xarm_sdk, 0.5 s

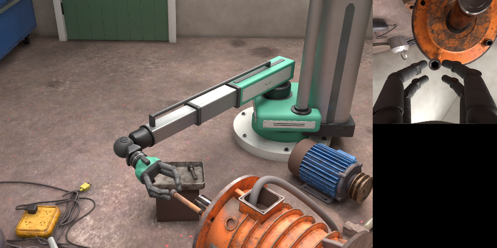R 468 828 299, -72 67 -17, -69 -67 28, 28, tips 18 -22 146, 18 22 146, -18 22 147, -18 -22 146. Camera 349 1907 1184, 6 -86 -51, -100 -6 -1
arm.set_servo_cartesian([468.0, 827.8, 299.2, 121.6, 70.5, -102.8])
arm.set_gripper_position(191)
arm.move_thumb(18.3, -22.2, 146.5)
arm.move_index(18.4, 22.1, 146.3)
arm.move_middle(-18.4, 22.2, 146.5)
arm.move_ring(-18.4, -21.9, 146.5)

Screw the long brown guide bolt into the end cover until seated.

arm.set_servo_cartesian([467.8, 827.7, 299.3, 121.9, 70.4, -102.6])
arm.set_gripper_position(99)
arm.move_thumb(18.3, -13.2, 146.5)
arm.move_index(18.4, 18.1, 146.3)
arm.move_middle(-18.4, 13.6, 146.5)
arm.move_ring(-18.4, -13.4, 146.5)
